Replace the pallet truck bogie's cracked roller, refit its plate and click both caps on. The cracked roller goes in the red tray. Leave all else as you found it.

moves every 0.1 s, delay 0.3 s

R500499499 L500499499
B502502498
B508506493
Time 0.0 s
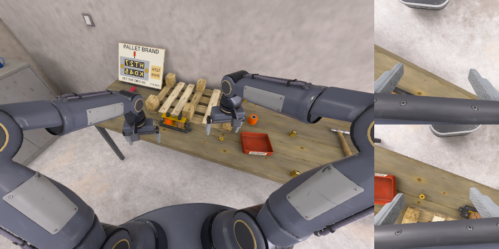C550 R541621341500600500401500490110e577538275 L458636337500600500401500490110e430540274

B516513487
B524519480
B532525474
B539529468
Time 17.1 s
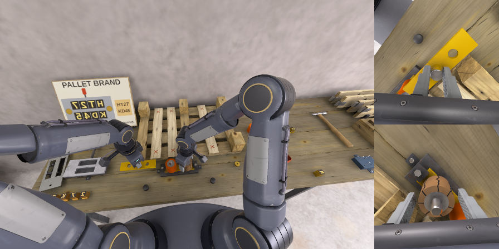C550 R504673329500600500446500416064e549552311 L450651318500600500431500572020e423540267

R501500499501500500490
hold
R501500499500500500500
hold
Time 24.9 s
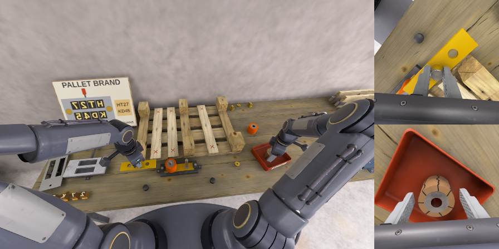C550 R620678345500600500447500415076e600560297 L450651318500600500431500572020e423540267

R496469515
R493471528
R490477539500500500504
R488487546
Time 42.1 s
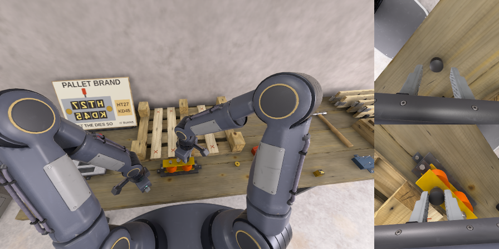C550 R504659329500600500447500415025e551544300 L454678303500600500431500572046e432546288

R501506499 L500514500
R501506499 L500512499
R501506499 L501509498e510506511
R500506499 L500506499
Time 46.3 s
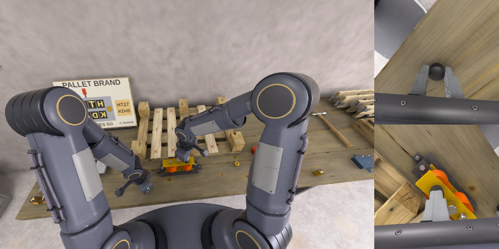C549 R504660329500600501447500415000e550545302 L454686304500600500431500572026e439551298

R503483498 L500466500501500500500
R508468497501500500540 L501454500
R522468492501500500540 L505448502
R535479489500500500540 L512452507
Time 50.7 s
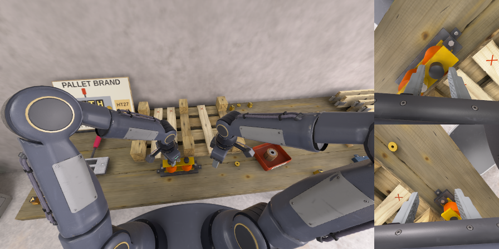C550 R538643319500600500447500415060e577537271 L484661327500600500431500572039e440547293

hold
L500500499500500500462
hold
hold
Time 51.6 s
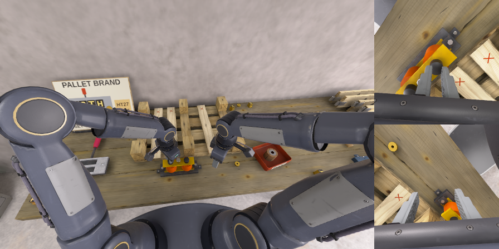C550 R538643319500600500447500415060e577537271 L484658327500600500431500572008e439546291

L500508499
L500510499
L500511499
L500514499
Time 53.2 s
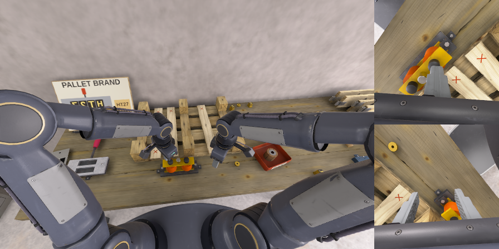C550 R538643320500600500447500415060e577537271 L480650324500600500431500572000e434542283

L462491480500500500527
L470493484
L480495489
L490498494
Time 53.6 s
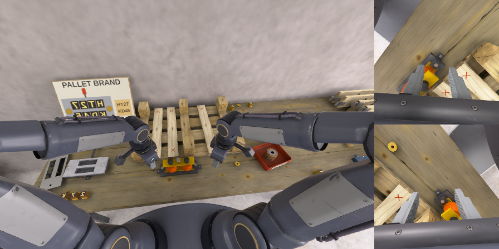C550 R538643320500600500447500415060e577537271 L462645316500600500431500572048e426538266

hold
hold
hold
hold
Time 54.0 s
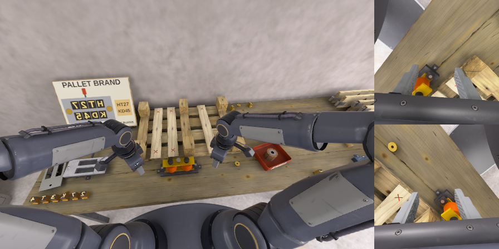C550 R538643320500600500447500415060e577537271 L453643311500600500431500572060e423537256

L501499499
hold
hold
hold
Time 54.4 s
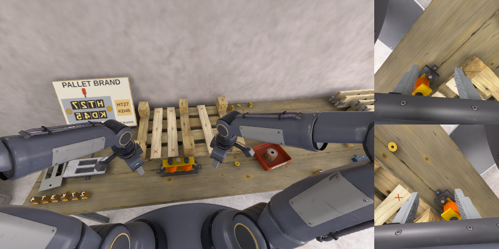C550 R538643320500600500447500415060e577537271 L453643311500600500431500572060e423537256

hold
hold
hold
hold
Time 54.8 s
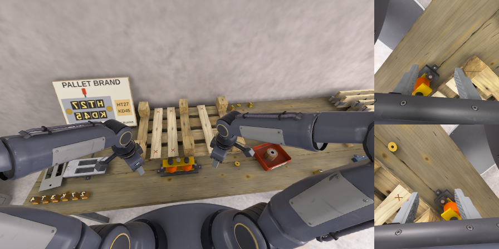C550 R538643320500600500447500415060e577537271 L453643311500600500431500572060e423537256

done
